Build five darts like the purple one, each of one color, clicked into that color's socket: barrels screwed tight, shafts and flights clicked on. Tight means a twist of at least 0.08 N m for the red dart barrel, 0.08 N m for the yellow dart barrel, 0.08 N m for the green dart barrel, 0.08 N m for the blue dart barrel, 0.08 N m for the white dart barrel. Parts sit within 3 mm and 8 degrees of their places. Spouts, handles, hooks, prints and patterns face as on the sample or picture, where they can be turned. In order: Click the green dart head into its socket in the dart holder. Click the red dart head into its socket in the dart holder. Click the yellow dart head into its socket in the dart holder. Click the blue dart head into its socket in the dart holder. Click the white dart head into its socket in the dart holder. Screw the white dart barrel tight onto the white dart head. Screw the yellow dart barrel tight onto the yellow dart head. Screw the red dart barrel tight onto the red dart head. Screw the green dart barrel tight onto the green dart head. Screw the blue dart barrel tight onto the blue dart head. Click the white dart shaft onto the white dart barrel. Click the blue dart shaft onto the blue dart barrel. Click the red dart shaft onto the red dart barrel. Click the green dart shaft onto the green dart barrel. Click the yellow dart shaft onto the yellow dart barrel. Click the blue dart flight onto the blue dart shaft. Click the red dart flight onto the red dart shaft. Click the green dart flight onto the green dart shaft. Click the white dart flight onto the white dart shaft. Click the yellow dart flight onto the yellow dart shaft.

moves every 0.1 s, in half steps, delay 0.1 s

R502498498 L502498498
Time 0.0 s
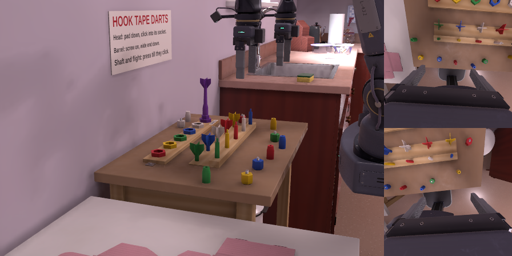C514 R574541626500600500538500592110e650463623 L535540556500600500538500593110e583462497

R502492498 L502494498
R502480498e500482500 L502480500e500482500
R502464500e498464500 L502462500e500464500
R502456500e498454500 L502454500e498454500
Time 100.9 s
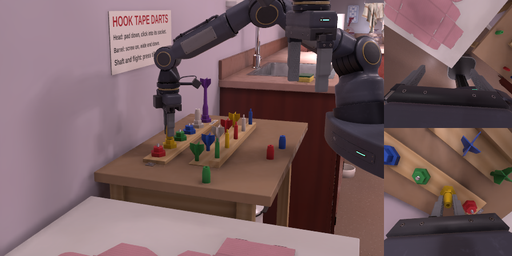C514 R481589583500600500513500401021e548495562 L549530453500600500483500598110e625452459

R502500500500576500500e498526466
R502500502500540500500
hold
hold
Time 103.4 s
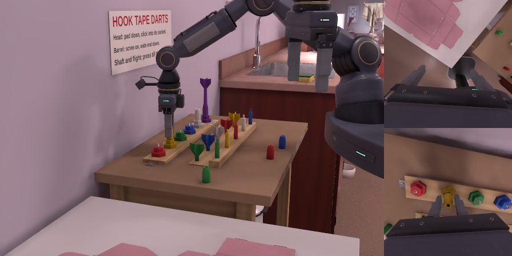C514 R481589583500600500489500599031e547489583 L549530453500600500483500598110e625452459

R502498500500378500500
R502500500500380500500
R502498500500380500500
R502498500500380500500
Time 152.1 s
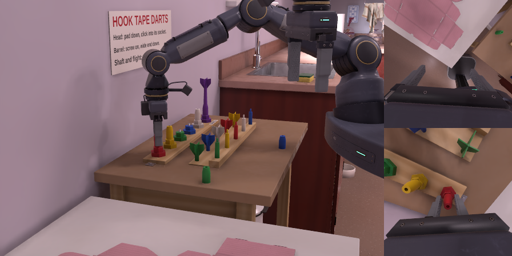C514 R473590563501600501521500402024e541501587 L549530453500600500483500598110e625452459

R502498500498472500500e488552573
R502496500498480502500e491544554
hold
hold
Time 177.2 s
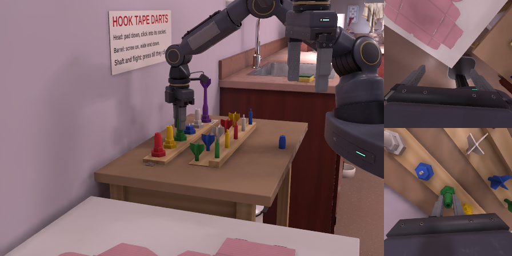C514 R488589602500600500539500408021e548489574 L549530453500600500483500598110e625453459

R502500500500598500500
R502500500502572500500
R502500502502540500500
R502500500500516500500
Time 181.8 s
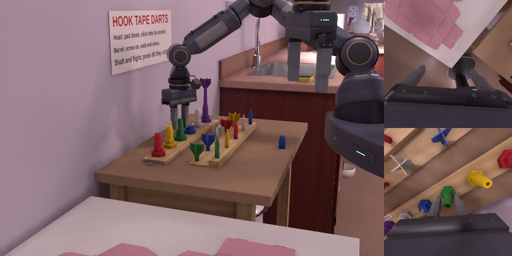C514 R488589603501600500434500424031e554489615 L549530453500600500483500598110e625452459

R504498499500402502500
R504498499500424500500
R502498500500458500500
hold
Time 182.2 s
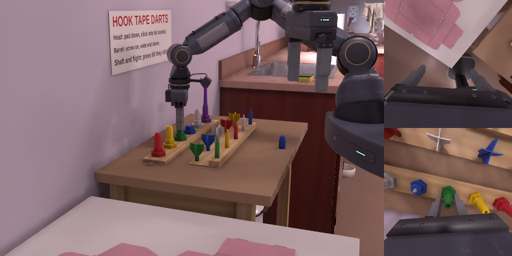C514 R489589603500600500500500400025e554491620 L549530453500600500483500598110e625452459

hold
hold
R500500500500500500493
R500500500500500500504
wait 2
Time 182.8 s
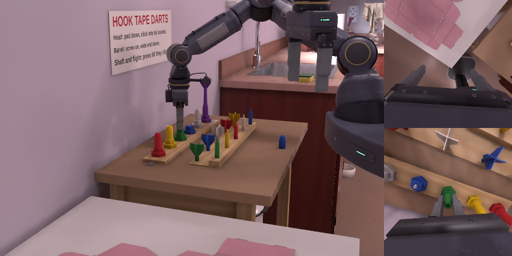C514 R488589603500600500507500400021e554492620 L549530453500600500483500598110e625452459

R500500500500528500500
R500500500500558500500
R500500500500588502500
R500500500500610502500
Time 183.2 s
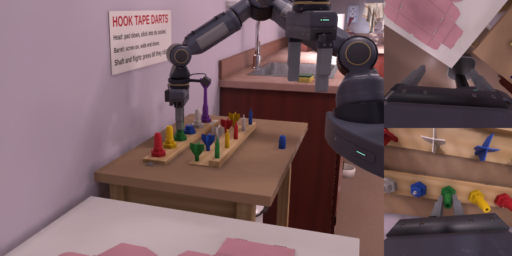C514 R488589602500600500469500405021e554490618 L549530453500600500483500598110e625452459

R500500500500620500500
R500500500500622500500
R502500502500620502500
R502500502500620502500
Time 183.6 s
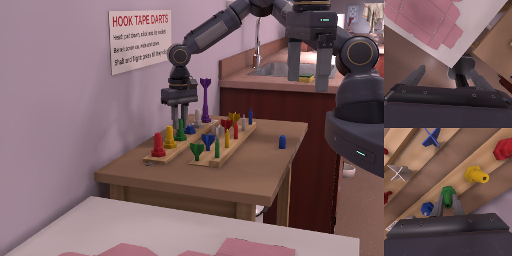C514 R488589602500600500407500463021e553488612 L549530453500600500483500598110e625452459

R502500502500622500500
R500502502500620500500
R502502502502622500500
R502502502502624500500
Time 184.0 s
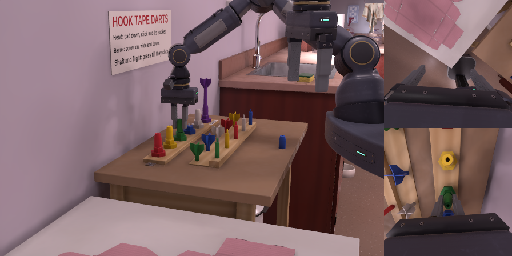C514 R488589602500600499408500539021e553486608 L549530453500600500483500598110e625452459

R502502502502622500500
R502502502502620500500
R502502502500620500500
R502502502500622500500e493500457
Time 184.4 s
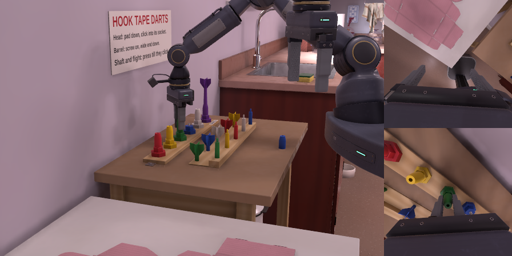C514 R488589602500600500472500596021e552485601 L549530453500600500483500598110e625452459

R502502502502624500500
R502502502502622500500
R502502502500622500500
R502502502500620500500
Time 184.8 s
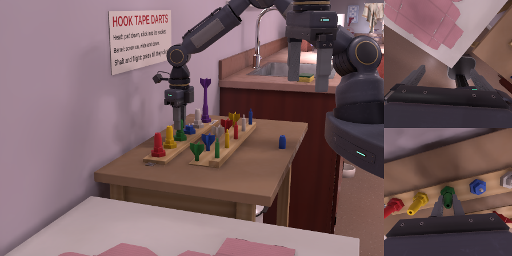C514 R488589602500600500566501575021e551484591 L549530453500600500483500599110e625452459

R502502500502622500500
R502502500502622500500
R502502500500622500500
R502502500500622500500
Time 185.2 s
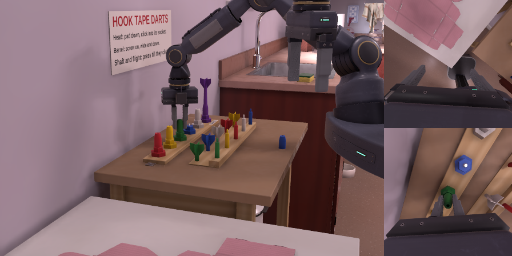C514 R488589603500600500600500506021e550485585 L549530453500600500483500599110e625452459

R502502500500622500500
R502502500500620500500
R502502500500620500500
R502502500500620500500
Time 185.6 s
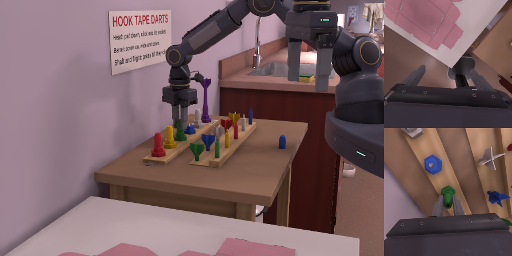C514 R488589602500600500567500426021e549487577 L549530453500600500483500598110e625452459

R502502500500620500500
R500502500500618500510
R500502500500602500500
R500500502500574500500
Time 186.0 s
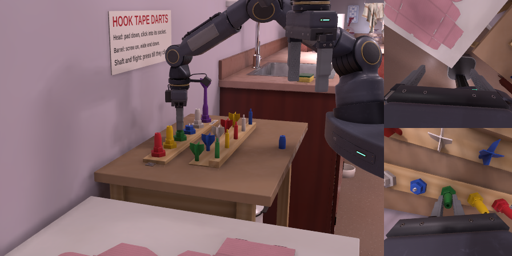C514 R488589602500600500488500401021e548491570 L549530453500600500483500598110e625452459

R500500502500542500500
hold
R504500499
hold
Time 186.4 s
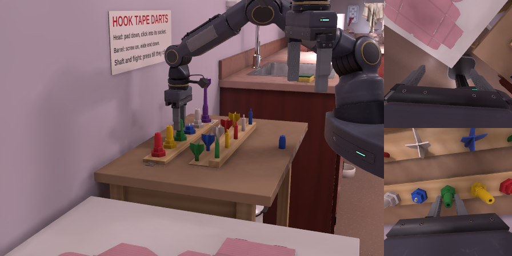C514 R488590603500600500462500407031e547493568 L549530453500600500483500598110e625452459

hold
hold
R502498500500472500500
R502498500500442500500
R502498502500412502500e501490518
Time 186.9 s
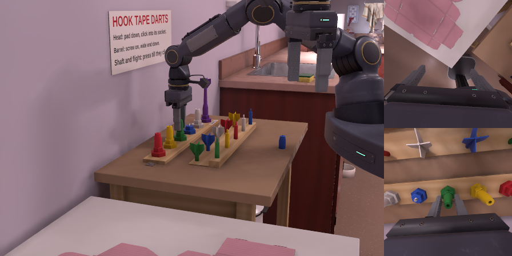C514 R488590602500600500470500405031e547492568 L549530453500600500483500598110e625452459

R502498502500390502500
R502498500500382500500
R500498500500380500500
R502498500500380500500
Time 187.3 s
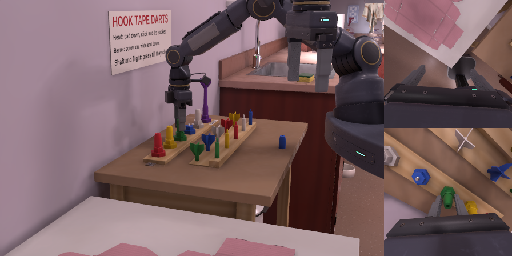C514 R488590602500600500551500414031e548488575 L549530453500600500483500598110e625453459

R502498502500378500500
R502498502500378500500
R502498500500376500500
R502498500500380500500
